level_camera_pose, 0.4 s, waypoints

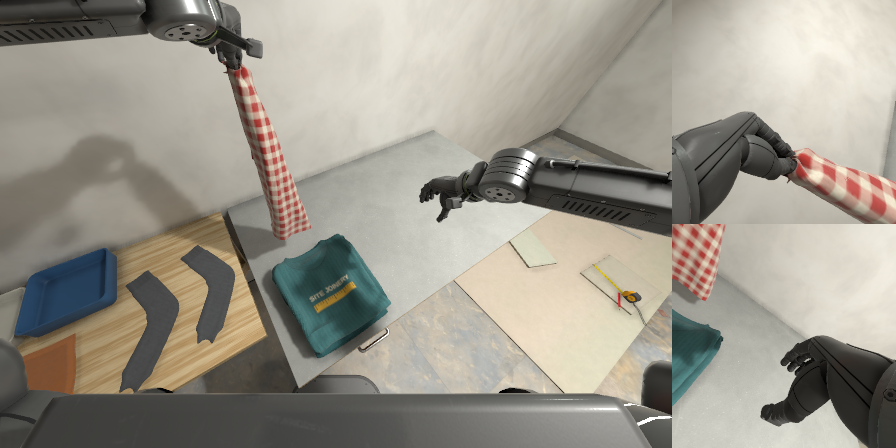R 239 418 376, 0 100 0, -31 0 95, 56, tips 12 5 104, 17 74 105, 3 73 105, -10 73 103, -23 75 92. L -185 140 488, -23 85 47, -11 46 -88, 0, tips 13 -30 105, 18 -42 105, 5 -41 106, -11 -38 102, -23 -40 91. Base. Head 0 52. Camera 1590, 0 79 61, 100 0 0
R560604344500600500469500595056t500500500i500500500m500500500r500500500l500500500 L454535372477585547489546412000t500500500i500500500m500500500r500500500l500500500 B500500500 E500500

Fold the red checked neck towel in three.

R560605344500600500469500595056l501500500 L456527364475582551484549414000t505463479i498521489m500511494r500499500
